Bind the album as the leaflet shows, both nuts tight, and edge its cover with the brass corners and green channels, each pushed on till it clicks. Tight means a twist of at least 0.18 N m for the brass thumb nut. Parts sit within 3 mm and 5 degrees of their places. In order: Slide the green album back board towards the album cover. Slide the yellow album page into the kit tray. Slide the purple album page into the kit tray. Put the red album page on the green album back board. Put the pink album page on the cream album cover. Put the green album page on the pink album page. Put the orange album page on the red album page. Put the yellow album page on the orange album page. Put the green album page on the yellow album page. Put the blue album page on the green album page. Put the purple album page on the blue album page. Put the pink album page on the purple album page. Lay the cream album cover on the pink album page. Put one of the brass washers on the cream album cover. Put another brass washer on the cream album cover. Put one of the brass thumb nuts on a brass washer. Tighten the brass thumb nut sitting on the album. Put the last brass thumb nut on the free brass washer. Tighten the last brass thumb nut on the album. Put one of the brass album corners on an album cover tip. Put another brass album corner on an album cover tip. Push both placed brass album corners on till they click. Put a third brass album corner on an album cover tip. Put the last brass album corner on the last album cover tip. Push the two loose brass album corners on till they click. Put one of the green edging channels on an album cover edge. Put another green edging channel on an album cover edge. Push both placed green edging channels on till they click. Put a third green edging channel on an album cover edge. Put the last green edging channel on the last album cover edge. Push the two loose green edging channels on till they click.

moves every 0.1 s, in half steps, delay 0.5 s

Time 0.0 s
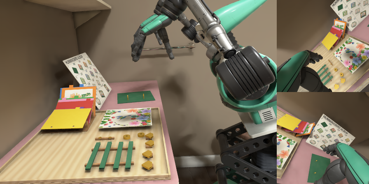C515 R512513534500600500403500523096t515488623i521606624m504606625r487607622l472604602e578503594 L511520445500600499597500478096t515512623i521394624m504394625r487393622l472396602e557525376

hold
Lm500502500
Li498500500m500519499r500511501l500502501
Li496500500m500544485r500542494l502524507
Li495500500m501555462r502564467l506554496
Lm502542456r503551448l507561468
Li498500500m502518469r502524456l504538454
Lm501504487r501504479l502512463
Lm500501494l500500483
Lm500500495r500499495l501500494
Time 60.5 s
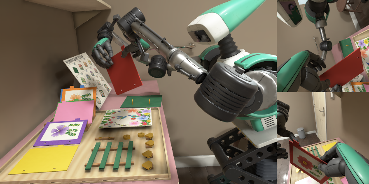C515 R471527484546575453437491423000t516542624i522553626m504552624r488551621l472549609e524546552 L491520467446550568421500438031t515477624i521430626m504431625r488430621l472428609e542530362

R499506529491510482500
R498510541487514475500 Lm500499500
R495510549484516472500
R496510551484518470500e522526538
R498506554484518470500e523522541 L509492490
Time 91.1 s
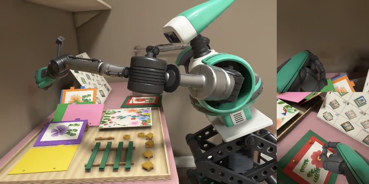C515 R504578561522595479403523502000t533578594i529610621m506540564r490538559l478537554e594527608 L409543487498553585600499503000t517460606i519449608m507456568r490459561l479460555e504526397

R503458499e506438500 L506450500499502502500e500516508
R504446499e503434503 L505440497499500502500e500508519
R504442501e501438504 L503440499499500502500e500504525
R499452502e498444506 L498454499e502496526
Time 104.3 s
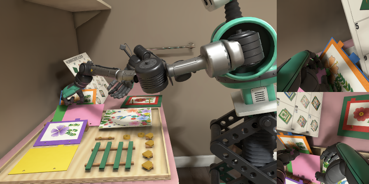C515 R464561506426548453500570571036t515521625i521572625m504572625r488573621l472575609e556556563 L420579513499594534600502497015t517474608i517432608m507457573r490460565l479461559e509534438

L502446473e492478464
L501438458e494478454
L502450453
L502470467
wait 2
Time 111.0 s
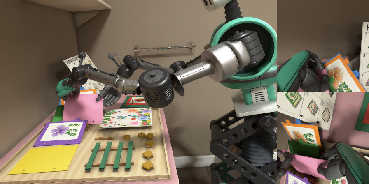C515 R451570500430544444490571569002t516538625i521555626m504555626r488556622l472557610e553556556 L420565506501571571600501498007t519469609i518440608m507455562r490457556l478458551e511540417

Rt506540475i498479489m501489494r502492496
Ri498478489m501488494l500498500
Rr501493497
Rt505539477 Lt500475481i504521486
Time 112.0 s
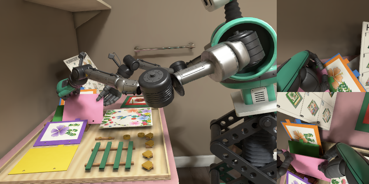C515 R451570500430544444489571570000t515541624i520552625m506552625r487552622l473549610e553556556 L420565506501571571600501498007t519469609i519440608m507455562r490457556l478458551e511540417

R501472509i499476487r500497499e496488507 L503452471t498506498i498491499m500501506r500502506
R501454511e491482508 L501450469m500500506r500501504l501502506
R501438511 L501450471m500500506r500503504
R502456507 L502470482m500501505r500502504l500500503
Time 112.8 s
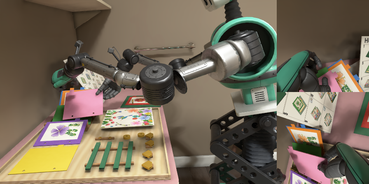C515 R451560502430544444490571569000t517542624i520553626m506551625r488548621l473549610e551551558 L420551496501571571600501498019t517476607i517430608m507456570r490459561l479461557e512535410

R500498500 B499504500
B497511500
B494519500
B492526500
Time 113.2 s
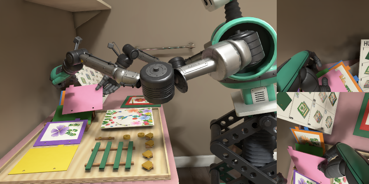C515 R451558503430544444490571569000t517542624i520553626m506551625r488548621l473549610e551550558 L420550495501571571600501497018t517477607i517430608m507457573r490461565l478461559e512535410

B491532500
B489538501
B487544501
Rt504538477 B486548500
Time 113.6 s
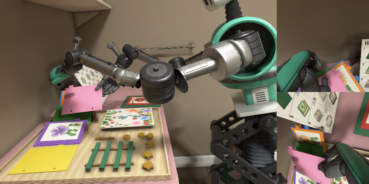C515 R451558499430544444490572569000t517542624i520553626m506551625r488548621l473549610e550550554 L420550491501571571600501497018t517477607i517430608m507457574r490460566l478461559e512535405

B485551500
B484553501
B484554501
B484554500
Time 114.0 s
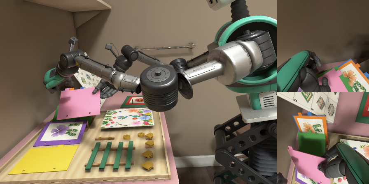C515 R451558485430544444490571569000t517542624i520553626m506551625r488548621l473549610e550550542 L420550477501571571600501498018t517477607i517430608m507457574r490460566l478461559e512535394

B485553500
B486550501
B487545501
B488540500
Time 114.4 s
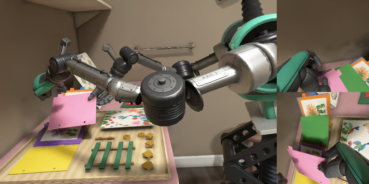C515 R451558458430544444489571569000t517542624i520553626m506551625r488548621l473549610e550550514 L420550450501571571600501498018t517477607i517430608m507457574r490460566l478461559e512535365

B489535500
B491529500
B494522501
B496514501
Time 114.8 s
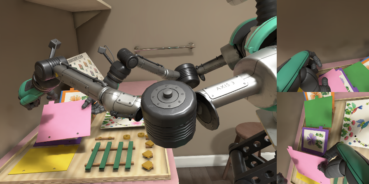C515 R450558437430544444489571569000t517542624i520553626m506551625r488548621l473549610e550550496 L420550429501570571600501498018t517477607i517430608m507457574r490460566l478461559e512535348

hold
hold
hold
hold
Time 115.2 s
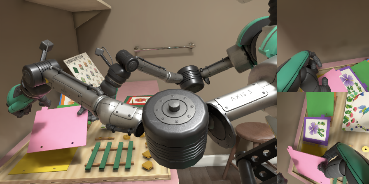C515 R450558422430544444489571570000t517542624i520553626m506551625r488548621l473549610e550550478 L420549414501570571600501498018t517477607i517430608m507457574r490460566l478461559e512535329

Rt503538477i498475486m499490495
hold
hold
hold
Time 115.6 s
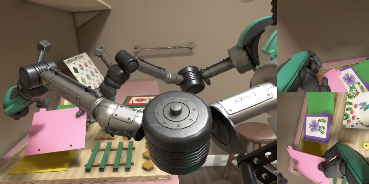C515 R450558421430544444489571569000t517542624i520553626m506551625r488548621l473549610e550550477 L420550413501571571600501498018t517477607i517430608m507457574r490460566l478461559e512535328

Ri497476487m500491495r501496498 L525494527491504501500
R503498503 L549490551482508503500
R513498519 L558484562479508506500
R525498539498500499500 L558484562477508505500
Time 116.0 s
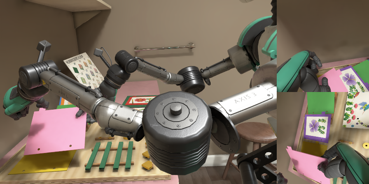C515 R450558420430544444489571569000t517542624i522553625m505551625r488548621l473549610e550550477 L420550412501571571600501498018t517477607i517430608m507457574r490460566l478461559e512535328

R540496565496502501500i497475487m501492496r500497498 L557480564478510504500
R551494583e551520573 L558480562478510504500
R557492591496500501500e558514577 L558480562480510504500
R560492590496500501500e563512574 L556482562480508504500
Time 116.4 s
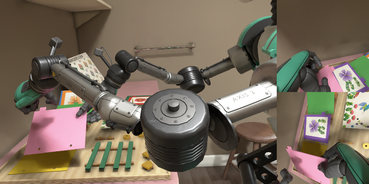C515 R451558422430544444489571569000t516542624i521553626m504551625r488548621l473549610e551551478 L428548420501577563600503494018t517477607i517430608m507457574r490460566l478461559e511533329

R558492589496502499500e566510569 L556486562478508504500e491472543
R558494589496502499500e570506564 L558492562477510505500e491472548
R557496591e577500562 L558500562477510505500e495478551
R557500591496500501500t502537478e582496559 L556510562478510504500e498484554
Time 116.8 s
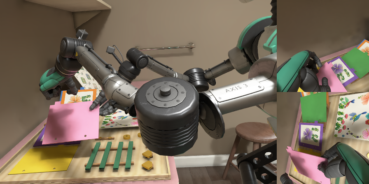C515 R461557438429542443490573567000t516542624i522554626m504551625r487548621l473549610e561555492 L440544433502586550599505486018t517477607i517430608m507457574r490460566l478461559e509529336

R557504591496500501500e588492555 L555520559480508504500e500488554
R557508591496502501500e593486550 L553530557480508504500
R556512589 L552538554482508505500
R557518587496500499500 L547544550482508503500
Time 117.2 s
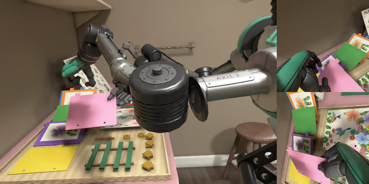C515 R474556458429541443491575566000t516542624i522554626m504551625r487548621l473549610e576556506 L452543446502593536598506479018t517477607i517430608m507457574r490460566l478461559e507524346

R555526586496500499500 L544552547482506503500
R553530586496502501500 L542556547484506503500
R546534573 L541558544486506504500
R535536555498500499500 L537562541487506502500
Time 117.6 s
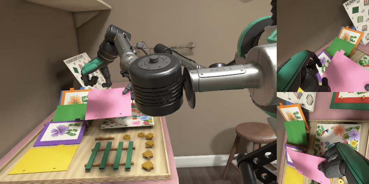C515 R486557477428539443491577564000t516542624i522553626m504551625r487548621l473549610e596554516 L464549457500598521596506472018t517477607i517430608m507457574r490460566l478461559e508522357

R520536531 L536564539487506502500e517512547
R507532511 L533560535489506503500
R502518501 L521536521493504502500
L508512507
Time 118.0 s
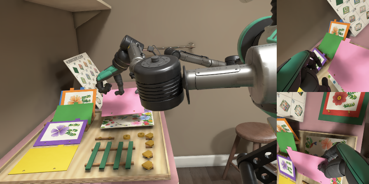C515 R497564495427537443491578562000t516542624i522553626m504551625r487548621l473549610e616545522 L473561467498600510594505467018t517477607i517430608m507457574r490460566l478461559e510525368

hold
hold
R500500500 L500500500
hold
